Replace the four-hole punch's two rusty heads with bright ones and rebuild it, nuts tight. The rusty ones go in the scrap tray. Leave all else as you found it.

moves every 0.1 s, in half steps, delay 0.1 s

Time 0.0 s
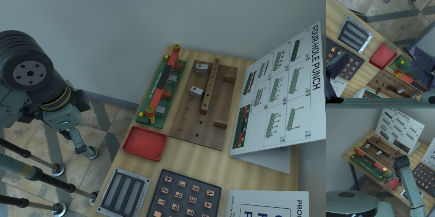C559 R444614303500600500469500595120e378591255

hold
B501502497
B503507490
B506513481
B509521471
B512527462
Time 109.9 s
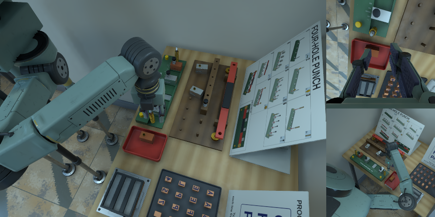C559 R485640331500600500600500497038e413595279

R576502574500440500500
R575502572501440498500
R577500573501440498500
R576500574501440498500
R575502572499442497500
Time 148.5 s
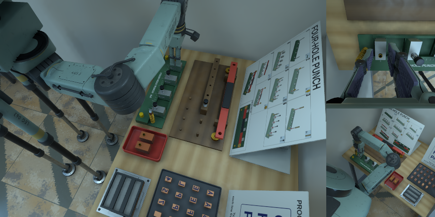C559 R505652403501600500468501405030e469594320

R526456436499446502500
R537482415500424500500
R542496404500418500500
R541500405498420499500
R540502403498420499500e475520461
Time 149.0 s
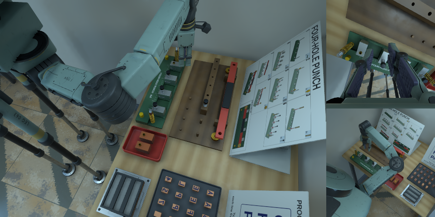C559 R512640386500600501515501401030e463595312

R540500403498420499500e472504466
R540500403498420499500e474506470
R542500404498420499500e479504477
R541502405498420499500e478492482
R534510420498432499500e484496485
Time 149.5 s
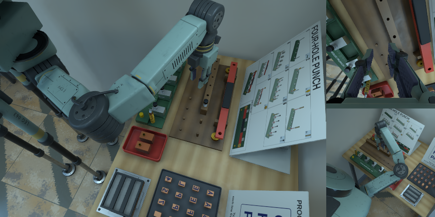C559 R525640358500600501582500443030e455597302

R520524449498456499500
R511530476500478500500
R505516492
R501502498498498499500
hold
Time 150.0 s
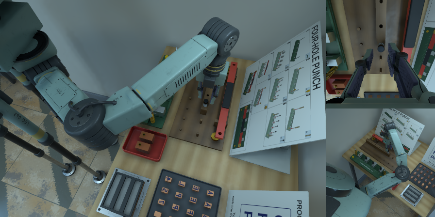C559 R529645348500600501595500468030e454600300

hold
R500522500
R500544500
R500552500
R500544500
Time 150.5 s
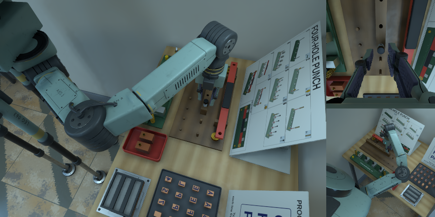C559 R529649348500600500595500468030e454602299

R500526500
hold
hold
hold
R500500500500500500469
hold
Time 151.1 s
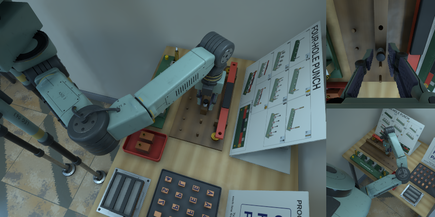C559 R529655348500600500595500468030e454605298

hold
hold
hold
hold
hold
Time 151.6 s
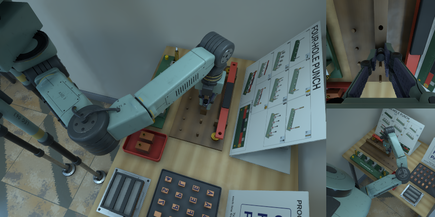C559 R529655348500600500595500468014e454605298

hold
hold
hold
R500490500
R500470500
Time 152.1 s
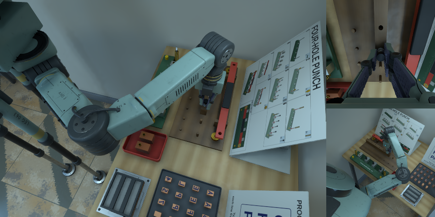C559 R529655348500600500595500468014e454605298

R500444500
R499422502
R490420520
R476432549
R466458576
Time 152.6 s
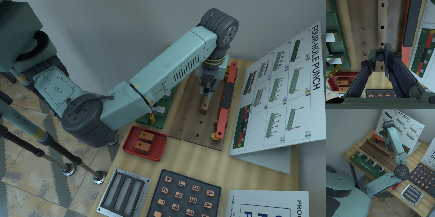C559 R527638351501600500595499468014e454597301

R458482592
R454496599
R453500600
R453500600
R453500600
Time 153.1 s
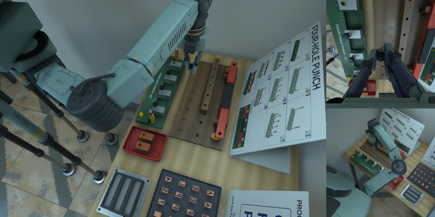C559 R516634376501600499595499468014e458591307

R452500602
R454502599
R458514589502500501500
R467536571
R480552542
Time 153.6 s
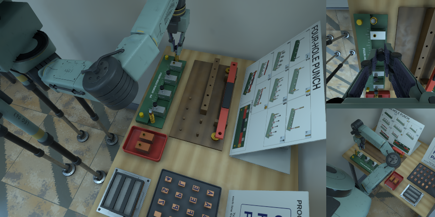C559 R504636401500600499595499468014e466588319

R490560520
R498544503
R500522500
hold
hold
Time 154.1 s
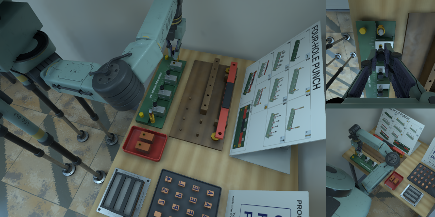C559 R502647405500600500595500468014e469592321

hold
R499508497
R498516496
R498518496
R498516499
R500516500
R500514500
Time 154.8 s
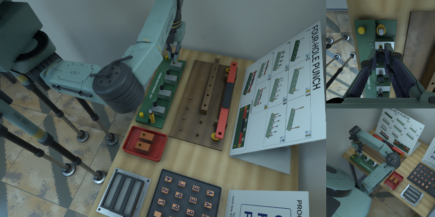C559 R501651404500600500595500468014e469594320

R500510500
hold
hold
hold
R500506500
R500512500
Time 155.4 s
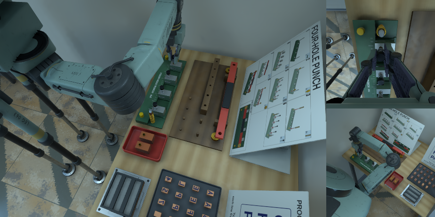C559 R501653404500600500595500468014e469595320

R500514500
R500512500
R499508502
hold
R500500500
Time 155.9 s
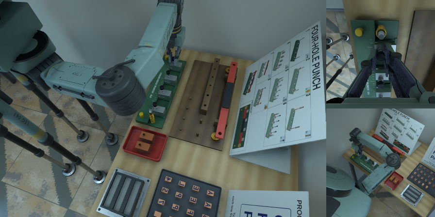C559 R501656405500600500595500468014e469596320

hold
R500500500500500500516
hold
hold
hold
hold
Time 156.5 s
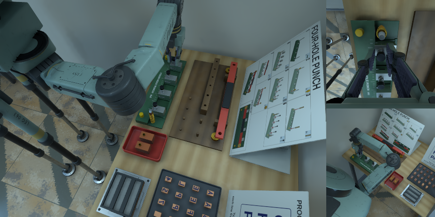C559 R501656405500600500595500468027e469596320

hold
R501494498
R501464498
R505434496500500500514
R522424481
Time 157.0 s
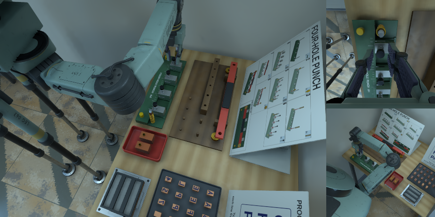C559 R502651404500600500595500468030e469595320

R543440459
R563466438
R572488427
R575500422
R577502423
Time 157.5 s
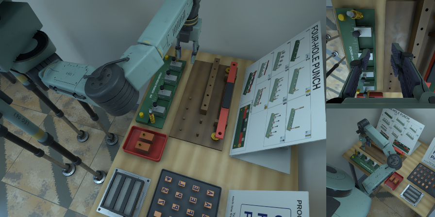C559 R516640390500600500595500468044e466591317

R576502425
R578502422
R577502423
R576500425
R576500425
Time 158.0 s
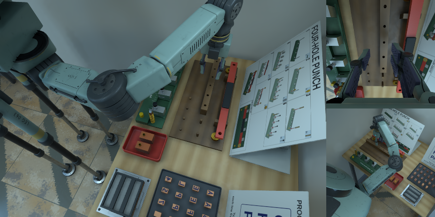C559 R536640370499600501595501468044e466595315

R575504427
R555518447
R532532473
R515524488
R505510496
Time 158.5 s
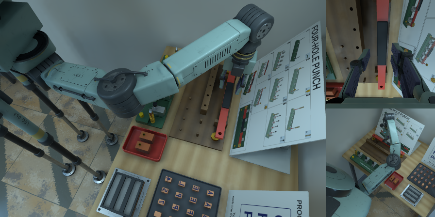C559 R550644357499600500595501468044e470598319

R500500500
hold
R500502500
R500518500
R501534503
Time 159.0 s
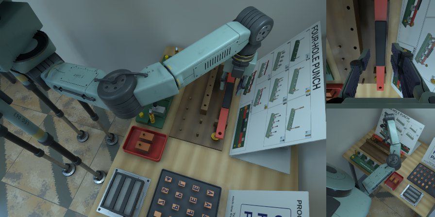C559 R551645356500600500595500468044e470599319

R501540503
R500536500
R498534499
R500530500
R500518500
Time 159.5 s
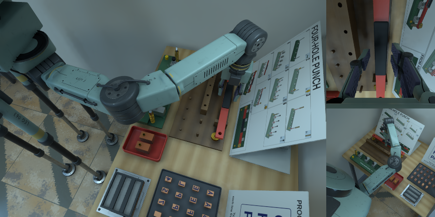C559 R551656357500600500595500468044e470604317

hold
R500500500
hold
R500500500500500500465
R500500500
hold
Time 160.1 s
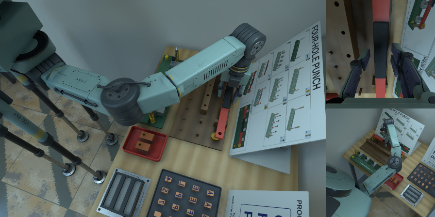C559 R551656357500600500595500468043e470604317

hold
hold
hold
hold
hold
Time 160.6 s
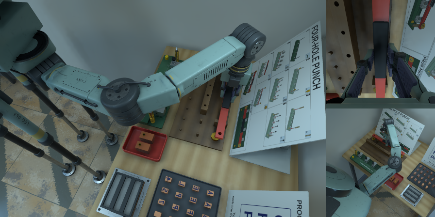C559 R551656357500600500595500468025e470604317

R500494500
R500468500
R497436501
R484416506
R466416512
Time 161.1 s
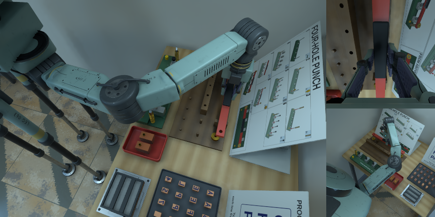C559 R550650357500600500595500468025e470601318

R439444521
R418476529
R409494532e463498453
R407498531
R404500532
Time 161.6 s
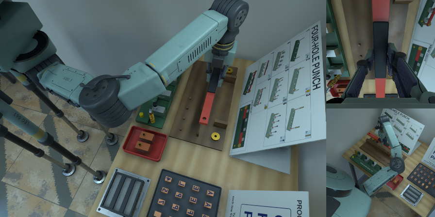C559 R531638363501600500595499468025e460594308

R406500533
R405498534
R405498534
R406498533
R411500531
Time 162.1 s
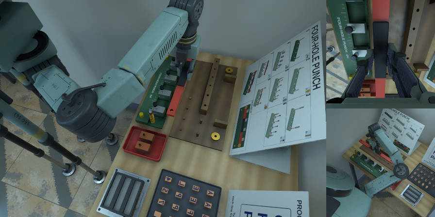C559 R508638371501600500595499468025e453592301

R427506525
R449512517
R476510508
hold
hold
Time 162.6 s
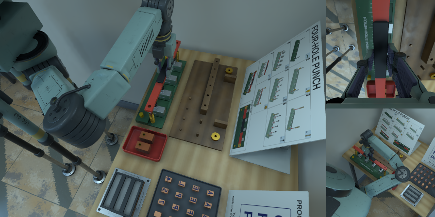C559 R492641376501600500595499468025e449591298

hold
R499506502
R499514502
R500518500
R500516500
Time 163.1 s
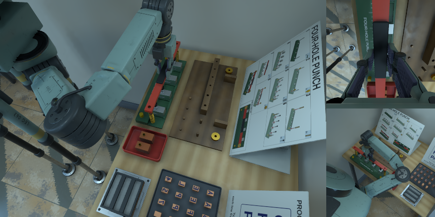C559 R492642376500600500595500468025e449592298

R500510500
hold
hold
hold
R500506500
R500514500
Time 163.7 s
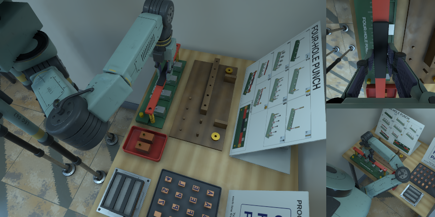C559 R492645376500600500595500468025e449593298

R500518500
R501518498
hold
R498502499
hold
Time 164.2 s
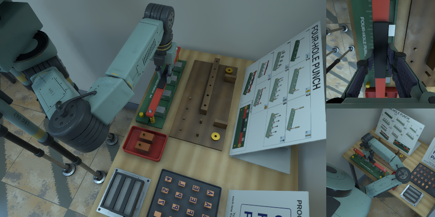C559 R492649376500600500595500468025e449595297

hold
R500502500500500500516
hold
hold
hold
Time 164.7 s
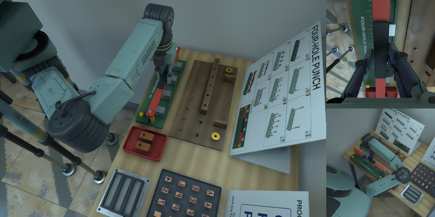C559 R492649376500600500595500468033e449595297

R500494500
R503466495
R512438484500494500500
R532448457500476500500
R555476428499460502503
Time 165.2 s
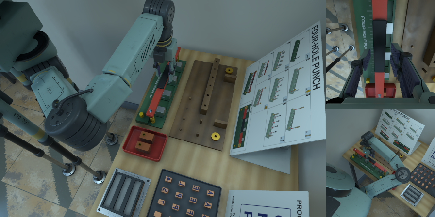C559 R494641374501600500596499472041e448593297

R566498411499452502500
R567502412500452500500e482504487
R567500410500452500500e483496489
R566498411498452499500
R569502409498452499500
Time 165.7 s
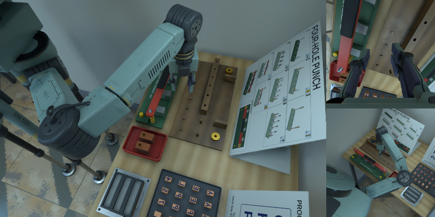C559 R509639354499600501600501509044e445596293

R567504412498452499500e505502503
R568502411498452499500e505488508
R565500413499454497500e512494510
R562508416499454497500
R556522427498456499500
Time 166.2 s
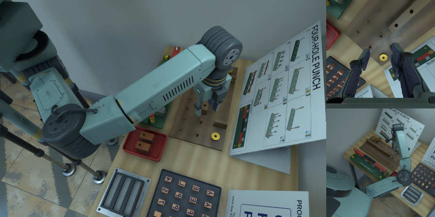C559 R529639328499600501584500554044e448598295

R538538451498472499500
R518546478
R506534494
R503512499
hold
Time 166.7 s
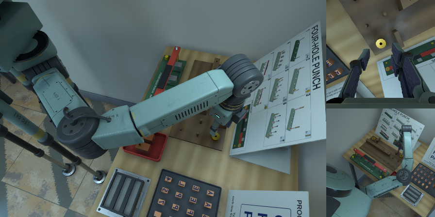C559 R536648319499600501574500567045e450602296

R500500500498498499500
hold
hold
R499520502
R499540502
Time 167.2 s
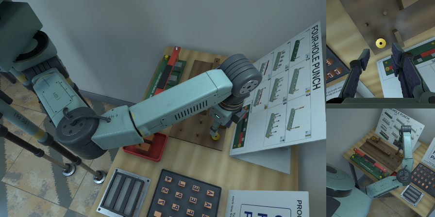C559 R536648319500600500573500568044e450603295

R500550500
R500544500
R500544500
R500542500
R500538500
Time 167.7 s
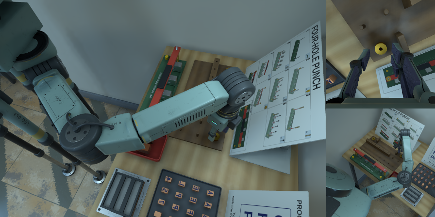C559 R536659320500600500573500568044e450608294

R500536500
R500522500
hold
hold
hold
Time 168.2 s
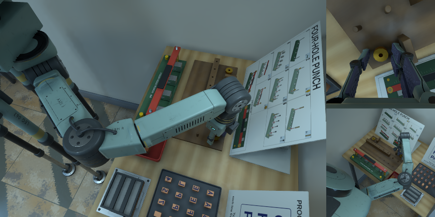C559 R536666320500600500573500568044e449611293

R500500500
R500500500500502500464
hold
hold
hold
hold
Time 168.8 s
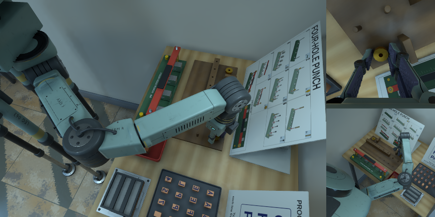C559 R536666320500600500574500567029e449611293

hold
hold
hold
hold
hold
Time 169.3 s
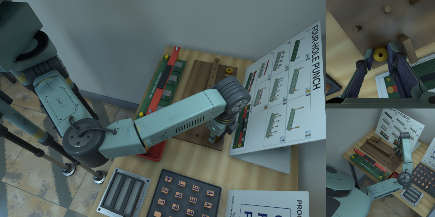C559 R536666320500600500574500567028e449611293

R500480500
R500446500
R500414500
R499400502
R484404506500490500500
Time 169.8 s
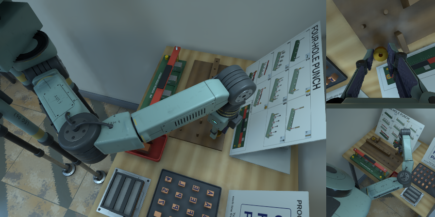C559 R536653320500600500574500567028e449606294

R455420514500474500500
R427446522500458500500
R408476529502448501500e435480464
R399496533501442503500e426480463
R398502535501440503500e432490466
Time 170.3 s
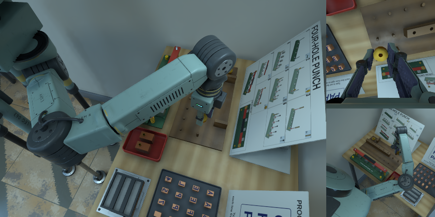C559 R519638325501600500548500587028e440597290

R397502536501438503500
R397502536501440503500
R398502535501440503500
R396500533501440503500e437502479
R408506529501446503500e438486486
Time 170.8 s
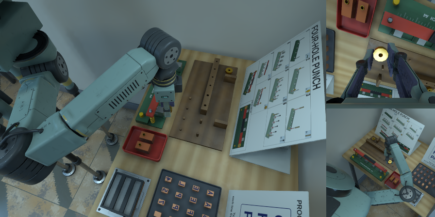C559 R492639334501600499495501600028e423597281

R430514524502460504500e454494490
R460516515503476502500
R484510506
hold
hold
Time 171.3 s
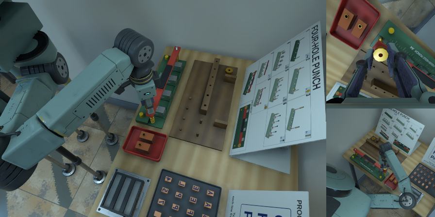C559 R479641338501600500470500595028e413597279

hold
R500510500
R500518500499500502500
R500522500
R500518500
R500512500
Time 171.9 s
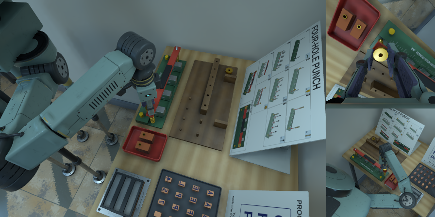C559 R479644338500600500470500595028e413599278

hold
hold
R500504500500534500500
R500504500500572500500
R500504500500598500500
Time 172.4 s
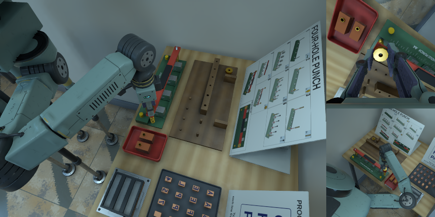C559 R479645338500600500494500600028e412596279

R500504500500608500500e481452512
R500504500500618500500e485462509
R500504500500616500500e492482505
R500504500500618500500e498502499
R500504500500616500500e497498501
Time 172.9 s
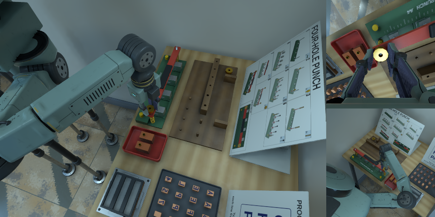C559 R479645338500600500576500565028e410589281

R500504500500614500500e498500499
R500504500500614500500e497494501
R500504500500618500500e501506498
R500504500498620499500e501506498
R500504500500618500500e500502500
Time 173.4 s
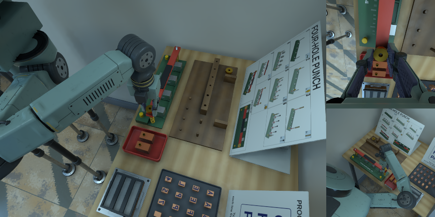C559 R479645338500600500595500467028e409589281

R500504500500618500500e498492503
R500504500500616500500e499498502
R500504500500616500500e501506498
R500504500500616500500e500500500
R500504500500618500500e504508498
